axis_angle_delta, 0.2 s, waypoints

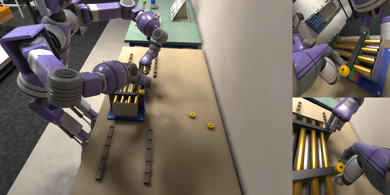R 462 -94 140, 0 0 -100, 59 80 0, 43, tips 15 18 124, 24 76 126, 7 76 126, -10 40 66. L 465 82 140, 0 -1 -100, 61 79 0, 5, tips 2 -41 119, 25 -64 125, 6 -58 123, -10 -43 56. Base. Camera 546 -821 784, -6 73 -68, 100 8 0

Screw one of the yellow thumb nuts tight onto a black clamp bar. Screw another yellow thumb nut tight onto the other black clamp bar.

right position: -0.1 0.1 0.1; rotation: -0.78 -0.62 -0.04 0.1; gripper: 4.3; thumb: 0.0 0.0 0.0; index: 0.0 0.0 0.0; middle: 0.0 0.0 0.0; ring: 0.0 0.0 0.0
left position: -0.3 0.6 0.0; rotation: 0.05 0.00 -1.00 11.0; gripper: 0.0; thumb: 1.4 -1.6 -0.7; index: -0.3 1.6 -0.6; middle: 0.0 0.7 -0.4; ring: 0.0 0.0 0.0
base: 0.0 0.0 0.0
